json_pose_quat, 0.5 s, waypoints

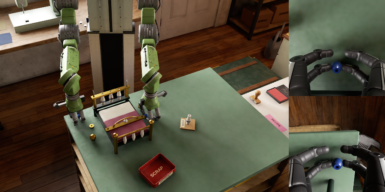R 470 -153 2, 0 0 -100, -90 -43 0, 22, tips 18 -23 131, 18 15 130, -18 19 131, -18 -18 131. L 459 201 2, 0 0 -100, 90 43 0, 22, tips 18 23 131, 18 -15 130, -18 -18 131, -18 18 132. Base. Camera 1485 97 1117, -72 5 -69, 4 100 3
{"right": {"position": [0.470, -0.153, 0.002], "rotation": [0.001, -0.845, 0.535, 0.001], "gripper": 0.022, "thumb": [0.018, -0.023, 0.131], "index": [0.018, 0.015, 0.130], "middle": [-0.018, 0.019, 0.131], "ring": [-0.018, -0.018, 0.131]}, "left": {"position": [0.459, 0.201, 0.002], "rotation": [0.000, 0.535, 0.845, 0.002], "gripper": 0.022, "thumb": [0.018, 0.023, 0.131], "index": [0.018, -0.015, 0.130], "middle": [-0.018, -0.018, 0.131], "ring": [-0.018, 0.018, 0.132]}, "base": [0.000, 0.000, 0.000]}

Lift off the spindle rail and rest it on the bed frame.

{"right": {"position": [0.471, -0.154, 0.016], "gripper": 0.059, "thumb": [0.018, -0.037, 0.136], "index": [0.018, 0.038, 0.136], "middle": [-0.018, 0.039, 0.136], "ring": [-0.018, -0.039, 0.136]}, "left": {"position": [0.460, 0.201, 0.020], "gripper": 0.058, "thumb": [0.018, 0.036, 0.136], "index": [0.018, -0.037, 0.136], "middle": [-0.018, -0.038, 0.136], "ring": [-0.018, 0.037, 0.136]}}
